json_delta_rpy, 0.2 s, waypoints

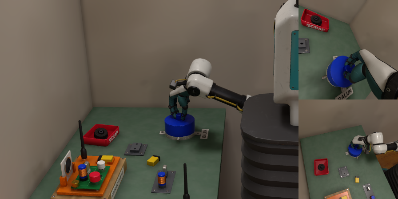R 404 -341 73, 1 0 -100, 76 -65 0, 16, tips 14 30 123, 23 61 125, 6 61 125, -10 43 56, -22 42 51. Base. Camera 65 1303 827, 24 -89 -38, -97 -24 -6

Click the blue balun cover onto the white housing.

{"arm": {"position": {"x": -0.2, "y": -0.1, "z": 0.5}, "rotation": {"roll": -0.1, "pitch": 0.4, "yaw": 0.1}, "grip": 0.02, "thumb": {"thumb_x": 2.0, "thumb_y": 8.5, "thumb_z": -2.0}, "index": {"index_x": -1.0, "index_y": -5.0, "index_z": -1.0}, "middle": {"middle_x": 0.0, "middle_y": -4.0, "middle_z": -1.5}, "ring": {"ring_x": -0.1, "ring_y": 0.3, "ring_z": -0.2}, "little": {"little_x": 0.5, "little_y": -0.4, "little_z": 0.3}}, "base": {"forward": 0.2, "left": -0.1, "turn_left": 0.0}}
